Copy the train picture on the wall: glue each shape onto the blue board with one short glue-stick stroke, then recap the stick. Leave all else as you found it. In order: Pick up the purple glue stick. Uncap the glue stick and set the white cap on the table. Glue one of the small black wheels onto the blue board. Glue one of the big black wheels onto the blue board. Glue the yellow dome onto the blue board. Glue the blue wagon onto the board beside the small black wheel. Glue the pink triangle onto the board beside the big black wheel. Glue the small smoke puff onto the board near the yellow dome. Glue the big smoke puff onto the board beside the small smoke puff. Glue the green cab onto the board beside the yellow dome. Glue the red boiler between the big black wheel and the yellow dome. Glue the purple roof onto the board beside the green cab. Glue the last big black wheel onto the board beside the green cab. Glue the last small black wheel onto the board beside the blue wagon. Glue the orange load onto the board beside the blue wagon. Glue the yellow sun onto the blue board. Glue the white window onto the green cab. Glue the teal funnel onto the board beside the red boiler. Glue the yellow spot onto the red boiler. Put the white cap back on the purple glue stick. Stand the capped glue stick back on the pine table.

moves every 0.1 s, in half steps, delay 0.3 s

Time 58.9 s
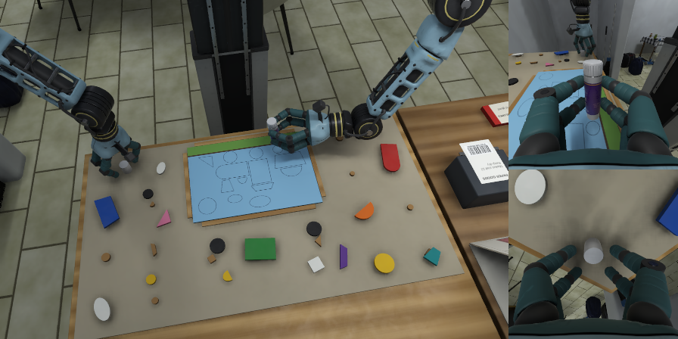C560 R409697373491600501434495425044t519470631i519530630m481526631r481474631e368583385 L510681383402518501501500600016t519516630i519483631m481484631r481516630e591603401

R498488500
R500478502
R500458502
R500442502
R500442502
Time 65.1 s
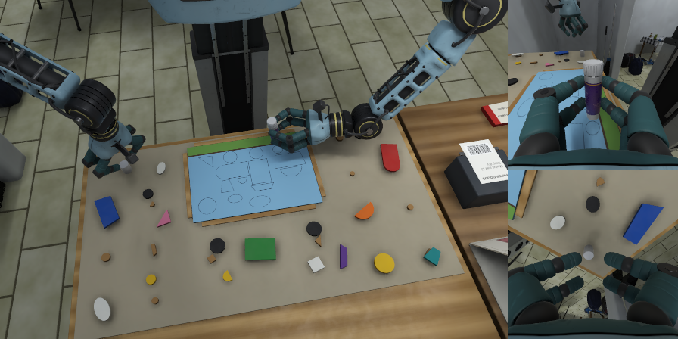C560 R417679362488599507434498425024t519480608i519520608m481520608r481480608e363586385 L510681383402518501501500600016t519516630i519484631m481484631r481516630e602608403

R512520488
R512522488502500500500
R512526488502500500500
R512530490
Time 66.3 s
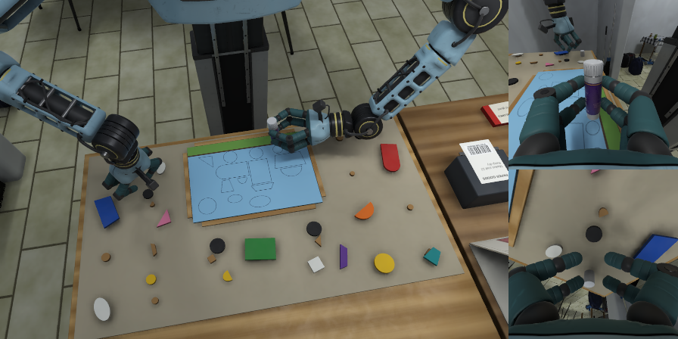C560 R424693356486598512434500425025t519480609i519521609m481520609r481480609e371602377 L510681383402518501501500600016t519516630i519484631m481484631r481516630e602608403

hold
hold
hold
R500510500 L500512500
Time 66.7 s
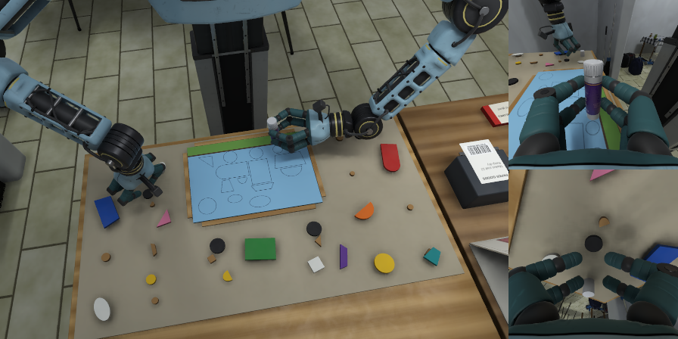C560 R425696355486598513434500425025t519480609i519521609m481520609r481480609e373604376 L510681383402518501501500600016t519516630i519484631m481484631r481516630e602608403

R500520500498498500500 L500526500500502500500
R500528500 L502536500
R500528500 L500536500
R500522502 L500530502
R500514502t500505500i500495500m500495500r500505500 L502522502
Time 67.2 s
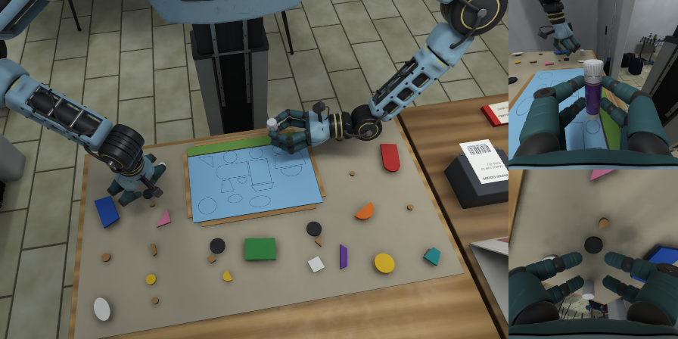C560 R425698355486598513434500425025t519480609i519521609m481520609r481480609e373605376 L510683383402517501501500600016t519516630i519484631m481484631r481516630e601609402

R500508502 L513512504
Rt500505500m500495500r500505500 L523504506
Rt499500500i500501500m500495500r500505500 L523492506
Rt500499500i500501500m500495500r500505500 L514482502
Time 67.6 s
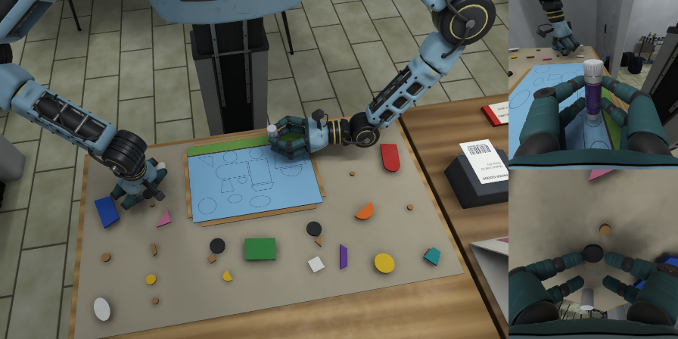C560 R425702355486598512434500425023t519481609i519520609m481520609r481480609e374607376 L510689383402517502502500600016t519516630i519484631m481484631r481516630e598613401

Rm500495500r500505500 L506472501
Rm500495500r500505500 L507468505
Rm500495500r500505500 L530466517
Rm500495500r500505500 L554468529
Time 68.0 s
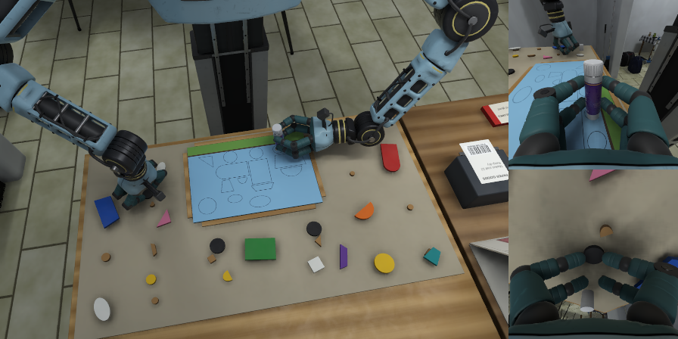C560 R425702355486598512434500425019t518483609i519518609m481514609r481486609e375607376 L513688384402517502502500600016t519516630i519484631m481484631r481516631e599612402

Rm500495500r500505500 L582472542
R500498502t500501499i500498499m500499499r500501499 L595478550
Rt500502499i500497499m500499498r500501498 L590484547
L571488538
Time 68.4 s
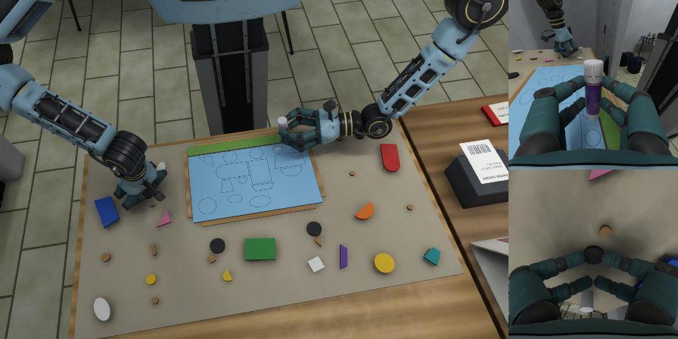C560 R425703355486598512434500425020t519483609i519518609m481508609r481492609e375607376 L518683386402518502502500600016t519516630i519484631m481484631r481516631e604606405

Rt500502499i500497499m500498498r500502498 L543494523
hold
R500498502
R500496502
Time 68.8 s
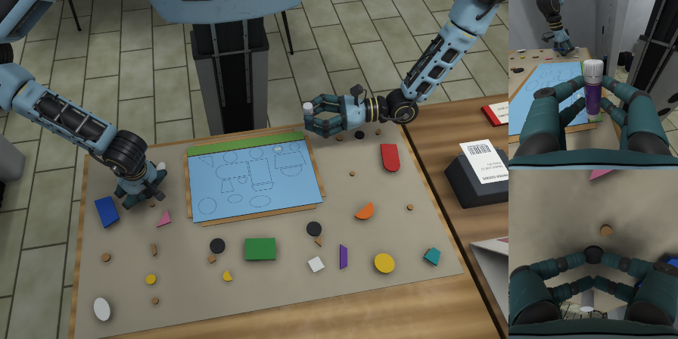C560 R425702355486598512434500425016t519484608i519516608m481507608r481493608e374607376 L533679394402518502502500600016t519516630i519484631m481484631r481516631e609599413

hold
R500494502i500498499
R500486502
R504474503
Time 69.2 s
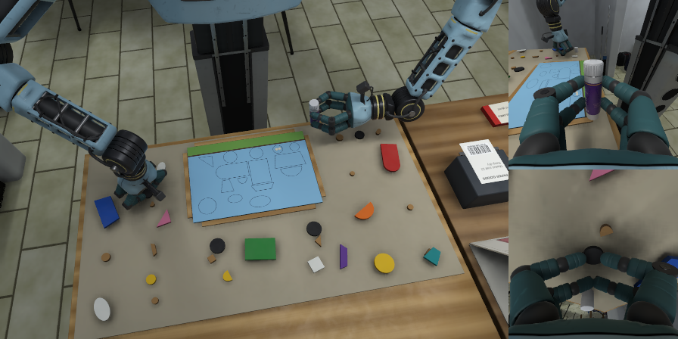C560 R425702355486598512434500425015t519485608i519516608m481507608r481493608e374607376 L536679395402518502502500600016t519516630i519484631m481484631r481516631e609598414

R523458510
R547446520
R586448534500498500500e529522472
R616460545502496500500
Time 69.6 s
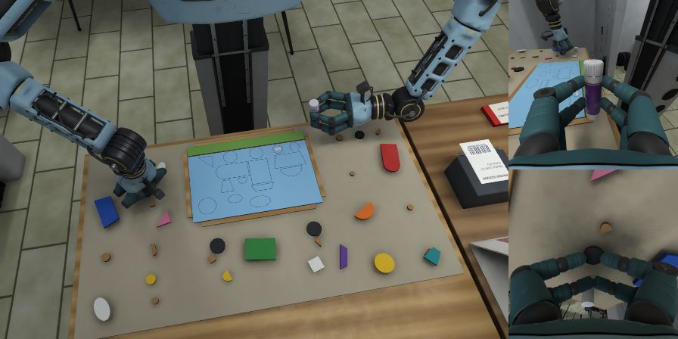C560 R426700355486598512434500424015t519484608i519516608m481507608r481493608e374606376 L536679395402517502502500600016t519516630i519484631m481484631r481516631e609598414

R633476552502494500500
R635488553
R633496552500496500500
R631498554
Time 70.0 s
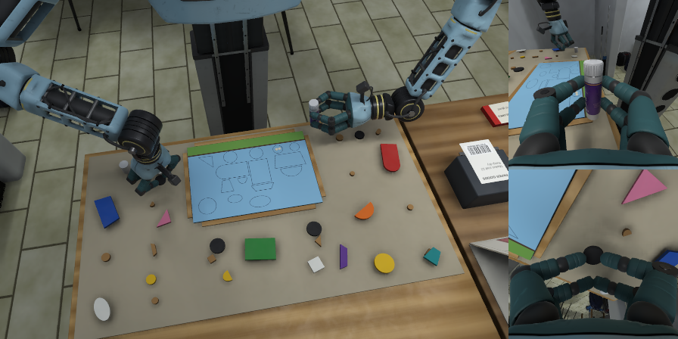C560 R438691360486598512435500424015t519484608i519516608m481507608r481493608e378609372 L536679395402518502502500600016t519516630i519484631m481484631r481516631e609598414

R629498554500496500500e619562481
R631498554500496500500e624552488
R635500555500496498500e632544495
R639502555498496498500e639536507
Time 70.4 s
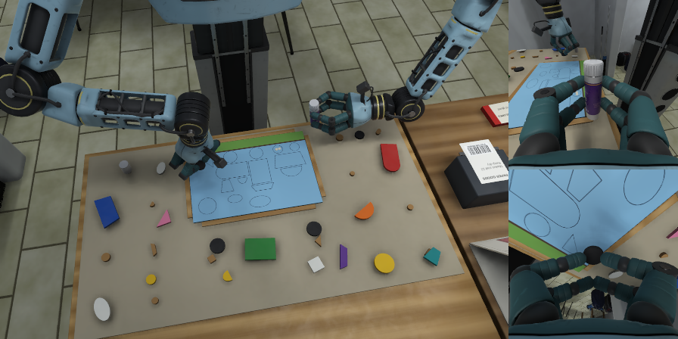C560 R462690369485598512437500422015t519484608i519516608m481507608r481493608e395623367 L536679395402517502502500600016t519516630i519484631m481484631r481516631e609598414

R637512555498496498500e637528516
R627520551500496498500
R600526543500496498500
R572524530
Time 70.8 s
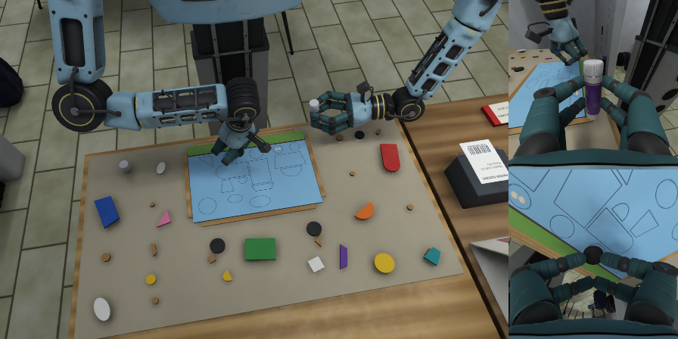C560 R486690378484598512439499421015t519484608i519516608m481507608r481493608e419632366 L536679395402517502502500600016t519516630i519484631m481484631r481516631e609598414

R540516517
hold
hold
R498500502
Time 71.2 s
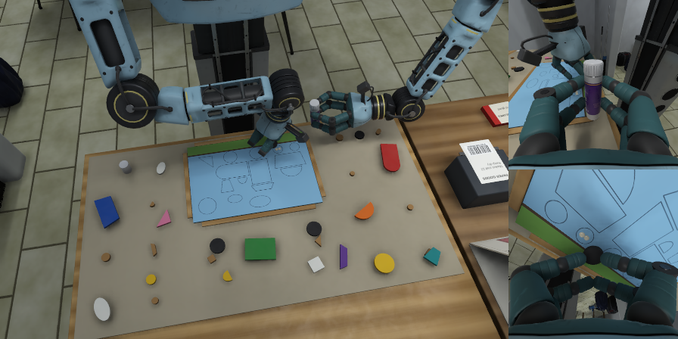C560 R506694386483598511441499419015t519484608i519516608m481507608r481493608e439634370 L536679395402517502502500600016t519516630i519484631m481484631r481516631e609598414

hold
hold
hold
hold
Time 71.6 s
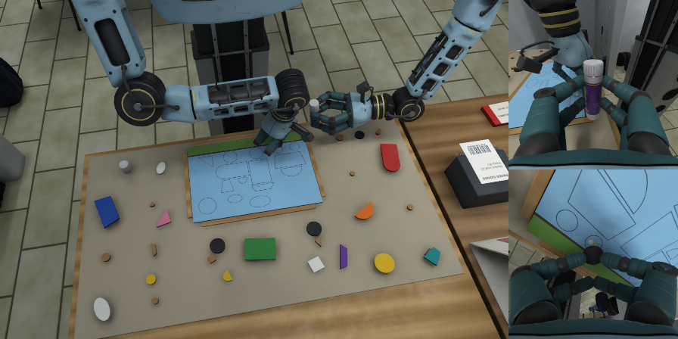C560 R508695386484598511441500419015t519484608i519516608m481507608r481493608e441635371 L536679395402517502502500600016t519516630i519484631m481484631r481516631e609598414

R496500501 L496498501
hold
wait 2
R498510500500500498500
R498520498
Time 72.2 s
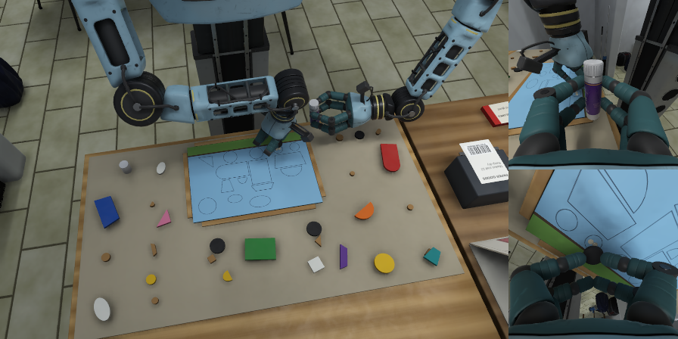C560 R508695386484598511441500419015t519484608i519516608m481507608r481493608e441635371 L536679395402517502502500600016t519516630i519484631m481484631r481516631e609598414

R498524498
R498522500
R500518502
R498514502
R498510502
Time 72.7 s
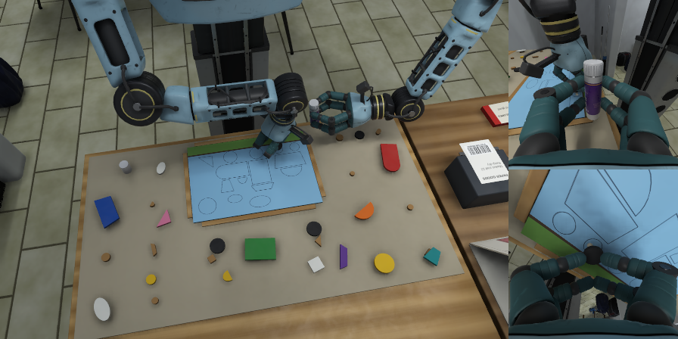C560 R508698386485598511441500419015t519484608i519516608m481507608r481493608e441635372 L536679395402517502502500600016t519516630i519484631m481484631r481516631e609598414

R498508500
R498506500
hold
R498504502
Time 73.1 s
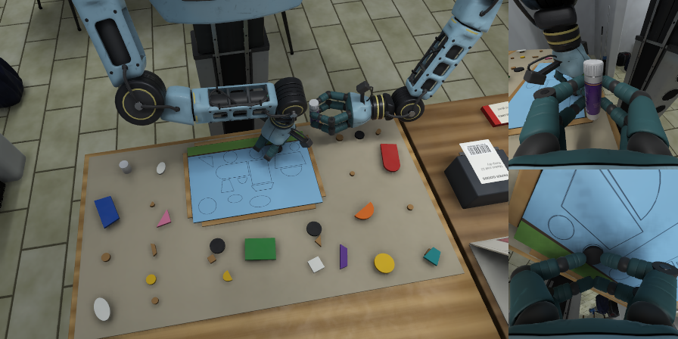C560 R508701386485598511441500419015t519484608i519516608m481507608r481493608e441635373 L536679395402517502502500600016t519516630i519484631m481484631r481516631e609598414

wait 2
R498502502i500499500
R498500502t500500501i500500501m500501500r500500499
R498498502t500498500i500502500m500502500r500498500
R498494502t500499500i500501500m500501500r500499500
R496486499t500497500i500503500m500503500r500497500
R494476497500498500500t500492502i500508502m500516501r500484501
